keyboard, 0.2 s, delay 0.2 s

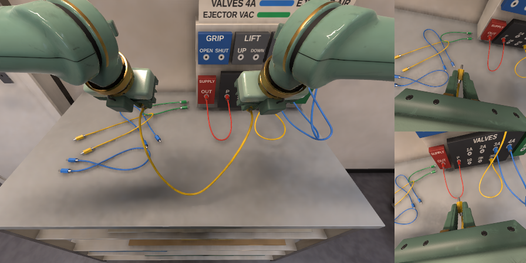R 124 237 316, -5 82 57, 100 0 9, 12. L -127 233 319, 6 81 58, 99 0 -10, 13. Base. Head 0 46. Camera 1286, 0 72 69, 100 0 0

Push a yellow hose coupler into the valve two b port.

R> x12 L> x13 B 9 -5 0.1
